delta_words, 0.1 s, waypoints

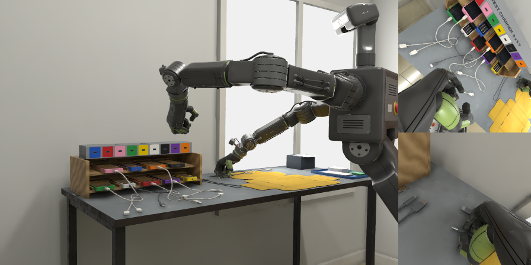R 109 308 1834, -21 95 -22, -74 0 68, 0, tips 18 34 105, 19 53 107, 6 43 74, -10 40 65, -21 39 59. L -28 36 1307, 60 42 68, 64 -77 -8, 12, tips 17 -28 106, 17 -66 107, 6 -43 74, -10 -40 66, -22 -39 60. Base. Camera 303, 0 5 100, 100 -1 0

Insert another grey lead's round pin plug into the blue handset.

R right 1 down 2 away 1 tipaway 0t501510497i502492495m500500498r500500498l501500497 L right 0 tipaway 0 close 1t500500500i500500500m500500500r500500500l501500499 B500500500
